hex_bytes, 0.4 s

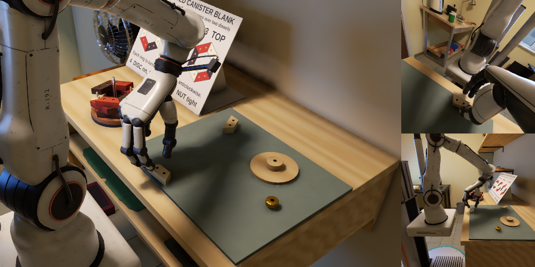R -91 600 761, 11 99 -13, -74 -1 -68, 34, tips 21 39 177, 34 94 178, 9 94 178, -14 58 93, -31 56 85. Base. Camera 661, 1 57 82, 100 -2 0

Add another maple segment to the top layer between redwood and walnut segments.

7B18018FE800800800C797FD8258008007D98008007D77FF800800800800800800800800800
